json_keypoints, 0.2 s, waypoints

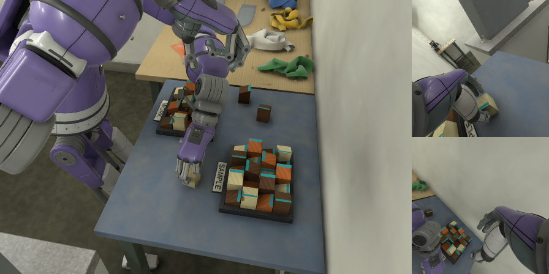R 335 -300 409, 0 0 -100, 100 0 0, 51, tips 15 14 124, 24 80 126, 6 80 125, -10 40 66. L 281 -252 53, 0 0 -100, 45 90 0, 45, tips 15 -17 124, 24 -78 125, 7 -77 125, -10 -40 66. Base. Camera 298 -804 730, 3 70 -71, 100 -5 -1
{"right": {"points": [334.7, -300.3, 529.4, 299.7, -300.2, 409.3, 370.8, -300.2, 409.6], "thumb": [14.7, 13.8, 124.2], "index": [23.6, 79.7, 125.6], "middle": [5.9, 80.0, 125.1], "ring": [-10.0, 39.9, 66.2]}, "left": {"points": [281.1, -252.3, 172.8, 295.1, -223.2, 52.7, 266.1, -281.4, 52.9], "thumb": [15.3, -17.4, 124.3], "index": [23.8, -77.7, 125.1], "middle": [6.6, -77.2, 125.4], "ring": [-9.8, -40.1, 65.9]}, "base": [0.0, 0.0, 0.000]}

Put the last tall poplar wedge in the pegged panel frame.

{"right": {"points": [334.4, -300.1, 530.0, 299.5, -300.0, 409.8, 370.5, -300.0, 410.2], "index": [23.5, 80.1, 125.6], "ring": [-10.1, 39.9, 65.5]}, "left": {"points": [281.0, -252.1, 166.3, 292.9, -228.0, 46.2, 268.7, -276.5, 46.3], "thumb": [15.3, -21.7, 124.3], "index": [23.8, -70.2, 125.1], "middle": [6.6, -72.7, 125.4], "ring": [-9.8, -40.0, 65.9]}, "base": [-0.2, -0.1, 0.000]}
